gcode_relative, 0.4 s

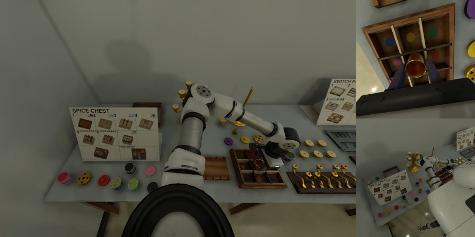R 517 -400 63, 0 1 -100, 100 0 0, 45. Base. Head 0 48. Camera 249 0 697, 67 0 -74, 0 -100 0

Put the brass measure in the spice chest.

G91 G1 X0.0 Y0.0 Z0.0 A0.0 B0.0 C0.0 S55.9
